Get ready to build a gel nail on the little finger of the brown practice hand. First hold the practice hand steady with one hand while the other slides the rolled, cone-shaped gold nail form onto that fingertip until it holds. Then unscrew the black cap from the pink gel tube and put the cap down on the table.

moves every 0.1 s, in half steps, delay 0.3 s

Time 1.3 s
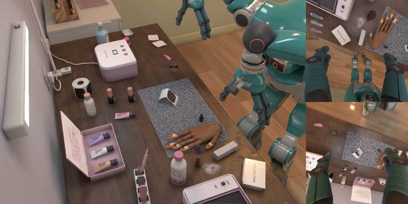C542 R526627498501600499563499423126t500425646i512574647m488574647e539583570 L554644403499600500437500578126t500575645i512426647m488426647e626599383

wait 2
R498500502
R495498505498498500500 L500500500
R493496509498496500500
R490496513496494501500e504504515
R488496514496494501500e505504519
R487496518496492501500e503508521
R483496522494490499500e501514522
R480496523494488499500e500518526
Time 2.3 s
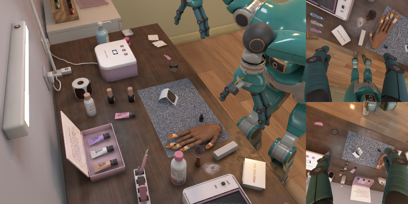C542 R525627500500600498566498424126t500425646i512574647m488574647e539584572 L554644403499600500437500578126t500575645i512426647m488426647e626599383

R480498523492486501500e500520526
R480500523492484501500e500522528
R480502523492482499500e496526528
R481504521490478499500e494528525
R481508519490476499500e492532525
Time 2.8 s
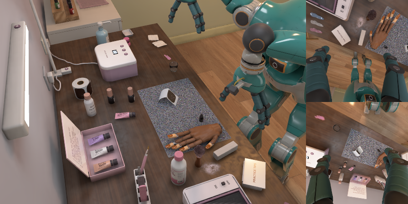C542 R520626505501600491573494432126t500425646i512574647m488574647e539588579 L554644403499600500437500578126t500575645i512426647m488426647e626599383

R483512518490474501500e489536521
R484514512490470501500e485538518
R485516506490466499500e482538512
R488518500490464499500e481538507
R491520495490462501500e478538501
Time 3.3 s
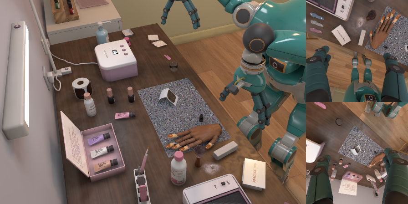C542 R515628511504598482585487449126t500425646i512574647m488574647e537597586 L554644403499600500437500578126t500575645i512426647m488426647e626599383

R494520487490460502500e475538494
R497520481490456502500e472536486
R500520476492454503500e470532481
R503516468491452505500e470524473
R506514462491450505500e468522467
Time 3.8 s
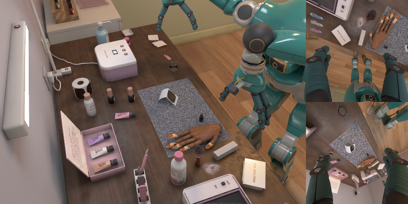C542 R512632510512596475597484483126t500425646i512574647m488574647e531608587 L554644403499600500437500578126t500575645i512426647m488426647e626599383

R508512461493450507500e469518463
R512510459495450509500e472508459
R516506458497448510500e472502453
R517504456497450510500e476496454
R518502458498452512500e480490455
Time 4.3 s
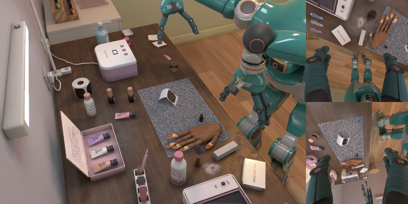C542 R513637502519595474596488525126t500425646i512574647m488574647e523615579 L554644403499600500437500578126t500575645i512426647m488426647e626599383

R520498460500452512500e482488455
R520496462500452512500e486482456
R517494464502454514500e490476456
R519492468502458514500e494474459
R518492472504462513500e495476463
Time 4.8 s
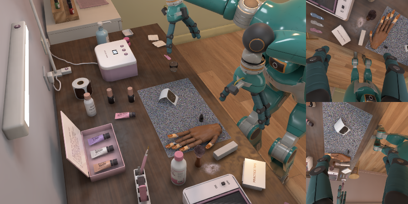C542 R518638490520596483571498570126t500425646i512574647m488574647e517613567 L554644403499600500437500578126t500575645i512426647m488426647e626599383

R516492476504464513500e499472465
R513492480504468513500e502470470
R513492484504472513500e504474474
R510490485504474513500e505474477
R510490487504478511500e505476479
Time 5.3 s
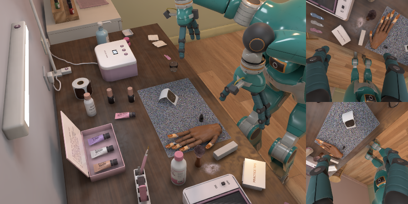C542 R523636482512599492539503592126t500425646i512574647m488574647e515606556 L554644403499600500437500578126t500575645i512426647m488426647e626598383

R508492489505482509500e505480482
R505494493503484507500e504484486
R503496494503488505500e503488490
R503496496501492504500
hold
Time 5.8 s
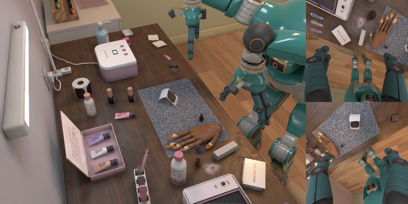C542 R525633478503600498517501599126t500425646i512574647m488574647e516600549 L554644403499600500437500578126t500575645i512426647m488426647e626598383

hold
hold
R500504500 L500504500e498508498
R500516500e489532490 L500516500e493534491
R500532498502500498500e480562483 L500534500e488560486
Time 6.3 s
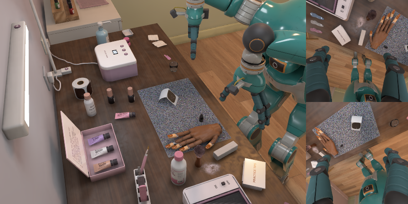C542 R526633477500600500510500600126t500425646i512574647m488574647e517598548 L554644403499600500437500578126t500575645i512426647m488426647e626599383

R498546498e479576481 L498548500500500498500e488572486
R498552500e480578483 L498552500e488576486
R500550500e482574487 L500548500e490570486
R500540500e488558488 L500540500e493556491
R500538500e489556490 L500540500e493554491
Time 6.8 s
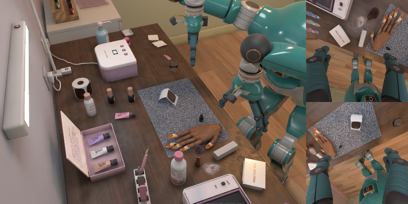C542 R526641477501600500510499599126t500425646i512574647m488574647e513609545 L554652402500600500437500578126t500575645i512426647m488426647e624609380

R500542500e489556490 L500542500e491558491
R500540500e491548495 L500540500e491556491
R500534500e494536497 L500534500e493546493
R500534500e494536497 L500534500e493548493
R502534500e494536497 L500534500e491552493
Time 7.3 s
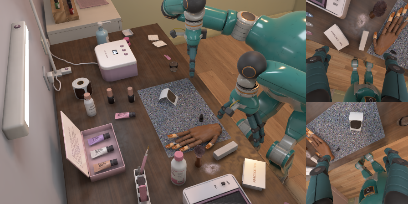C542 R526652477501600500510499599126t500425646i512574647m488574647e509626542 L554663402500600500437500578126t500575645i512426647m488426647e621627377

R502530500e494534499 L500530502e489552492
R502520500500500502500e496528497 L502520502e489546494
Re498514498 Le492526499
R500500502
L500496500500500502500
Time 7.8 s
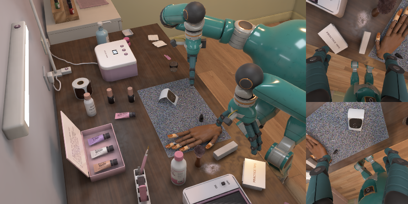C542 R526661477501600501510499600126t500425646i512574647m488574647e508636541 L554673402500600500437500578126t500575645i512426647m488426647e619640375

hold
hold
hold
hold
hold
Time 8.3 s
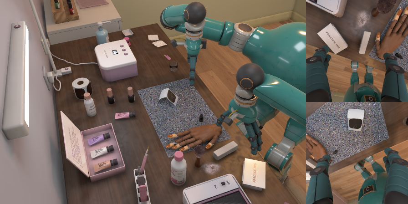C542 R526662477500600500510500600126t500425646i512574647m488574647e508638541 L554673402499600500437499578126t500575645i512426647m488426647e618643375

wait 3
R500500498498496500500t500505500i500495500m500495500 L500500500500496500500t500495500i500505500m500505500
R501502494498490500500t500512500i500488500m500488500e502494500 L500500500500492500500t500488500i500512500m500512500e504492499
R503504492500482500500e504488501 L502500498500486500500t500488500i500512500m500512500e510482498
R504504488500474500500t500510499i500490499m500490499e505486497 L503500496502478502500t500490500i500511500m500511500e517472496
R505506482500464500500t500507500i500489500m500489500e505484495 L503498494502470502500t500493500i500511500m500511500e521468497
R505508479500454500500t500506500i500489500m500489500e505478493 L505496495502462502500t500494500i500511500m500511500e524464502
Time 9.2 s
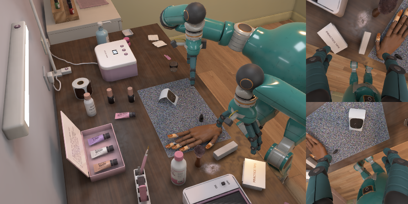C542 R526662477500600500506500600121t500430646i512568647m488568647e508637541 L554673402499600500435500576121t500570646i512432647m488432647e619643375

R505508477500448500500t500506500i500488500m500488500e507476491 L505498493501456504500t500495500i500504500m500504500
R508508475500444500500t500506500i500489500m500489500e502488484 L505498493499454504500t500494500i500504500m500504500
R508510473500442500500t500507500i500488500m500488500e499498478 L505500491499452504500t500495500i500499500m500499500
R506510473500442500500t500508500i500488500m500488500e501494480 L505498493501452504500t500495501i500508500m500508500
R506510475500442500500t500509500i500488500m500488500e501496480 L505498493501452504500t500500499i500502500m500502500
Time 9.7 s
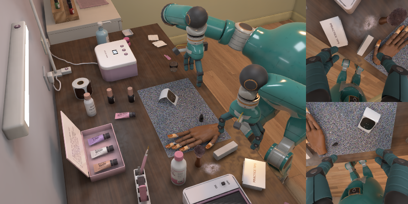C542 R527664472500600500470500596091t500443646i512551647m488551647e509632539 L555672401497600501415497553092t500557646i512448647m488448647e624635374

R508508475500442500500t500509500i500488500m500488500e500500476 L505496493502452502500t500500499
R506512475500442500500t500509500i500488500m500488500 L505498493502452502500t500484499i500511500m500511500
R506512473502442500500t500509500i500495500m500495500e500502472 L505498493501452504500t500498500i500499500m500499500
R508514473504442501500t500511500i500495500m500495500e504494470 L505498493501452504500t500492500i500506500m500506500
R508514473504442501500t500512500e503498468 L505498493501452504500t500506500i500495500m500495500
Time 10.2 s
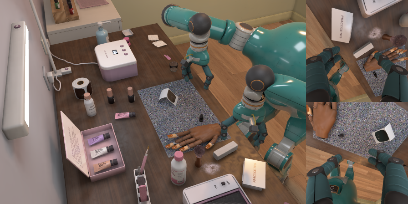C542 R529666465500600500425500566062t500455646i512534647m488534647e509631533 L557672399493600499401494510084t500552646i512451647m488451647e628634373

R506518473506442503500t500502500e501504468 L505498493501452504500
R506520475506442503500t500509498i500491498m500491498e507494465 L505498493502452502500t500505500
R508520473508442503500t500504500i500499500m500499500e507496465 L505498493502452502500
R508518473508442503500t500511497i500493498m500493498e505502464 L505496495501452504500
R508520473508442503500t500502501i500503501m500503501e509494465 L505498495501452504500
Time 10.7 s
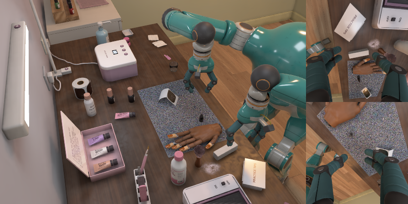C542 R531670457499600504402498518040t500469646i512526647m488526647e510632524 L558671397490599497407490466078t500548646i512453647m488453647e631632372

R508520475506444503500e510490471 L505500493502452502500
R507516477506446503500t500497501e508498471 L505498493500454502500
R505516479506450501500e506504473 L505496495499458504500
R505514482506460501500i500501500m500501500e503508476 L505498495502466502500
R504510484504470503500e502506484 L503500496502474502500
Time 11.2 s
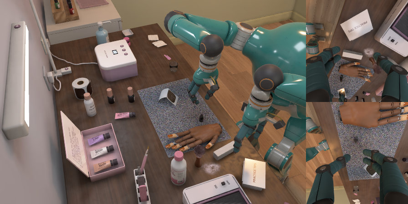C542 R533675450493599508407496464031t500475645i512523646m488523646e512630515 L559671395489599494432488428081t500550646i512452647m488452647e633631372

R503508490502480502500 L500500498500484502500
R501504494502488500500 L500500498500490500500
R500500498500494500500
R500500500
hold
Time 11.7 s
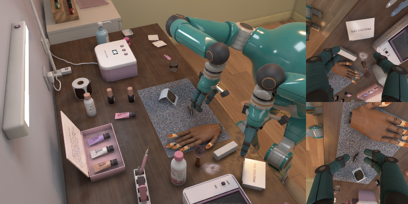C542 R534679446488599509424497435034t500473645i512525647m488525647e513631509 L560670394489599492455487411081t500550646i512452647m488452647e635630372

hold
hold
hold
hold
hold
